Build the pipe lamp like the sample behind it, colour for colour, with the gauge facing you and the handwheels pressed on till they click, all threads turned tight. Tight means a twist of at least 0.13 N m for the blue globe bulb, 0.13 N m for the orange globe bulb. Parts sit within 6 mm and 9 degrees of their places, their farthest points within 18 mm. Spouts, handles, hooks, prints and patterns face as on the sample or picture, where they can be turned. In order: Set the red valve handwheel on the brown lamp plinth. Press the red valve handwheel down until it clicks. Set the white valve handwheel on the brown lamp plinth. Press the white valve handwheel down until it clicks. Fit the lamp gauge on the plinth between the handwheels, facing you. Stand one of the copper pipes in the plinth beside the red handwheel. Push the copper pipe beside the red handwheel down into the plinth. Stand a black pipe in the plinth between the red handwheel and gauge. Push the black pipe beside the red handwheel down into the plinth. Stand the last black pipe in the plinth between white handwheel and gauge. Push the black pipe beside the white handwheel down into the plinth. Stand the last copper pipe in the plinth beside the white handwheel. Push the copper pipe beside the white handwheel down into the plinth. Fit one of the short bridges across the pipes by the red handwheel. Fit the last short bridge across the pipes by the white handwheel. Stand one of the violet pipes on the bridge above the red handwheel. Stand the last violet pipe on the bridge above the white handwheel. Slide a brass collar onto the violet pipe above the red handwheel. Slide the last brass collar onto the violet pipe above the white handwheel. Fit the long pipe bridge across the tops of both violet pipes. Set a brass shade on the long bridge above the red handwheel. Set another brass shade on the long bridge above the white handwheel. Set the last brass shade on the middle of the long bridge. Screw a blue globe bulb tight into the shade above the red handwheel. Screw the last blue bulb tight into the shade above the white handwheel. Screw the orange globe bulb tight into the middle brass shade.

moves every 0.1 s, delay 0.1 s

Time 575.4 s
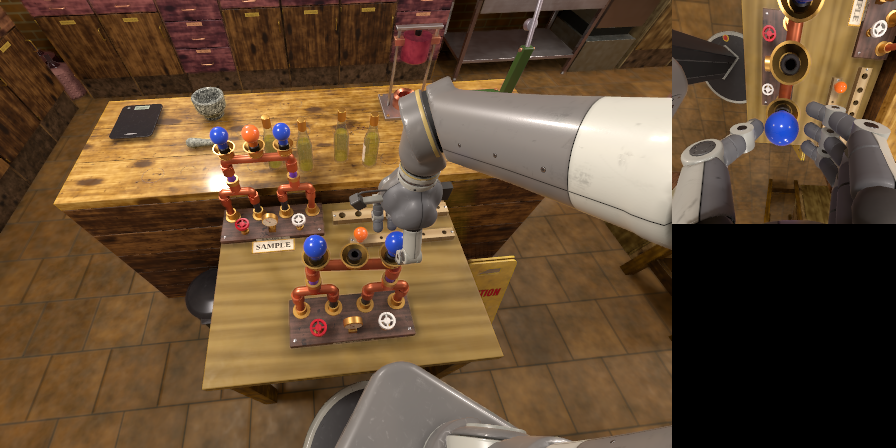C555 R530629335500600500479499598055t500460676i530537678m500538678r470537678e557521248 E532555

R500500500499448500500
R501500500499447500500
R500500500500447500500e526505508
R500500499500448500500
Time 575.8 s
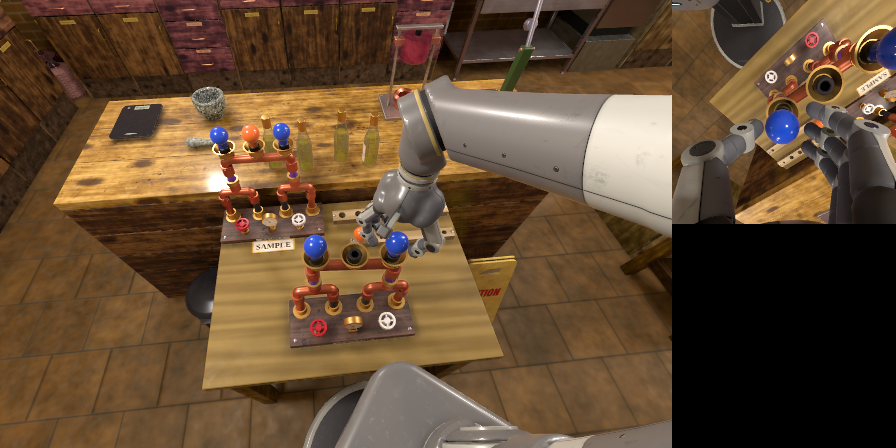C555 R530629335500600500410500543055t500460676i530537678m500538678r470537678e568523251 E532555

R500500499500448500500
R500500500500447500500e533512513
R500500500500447500500
R500499499500447499500
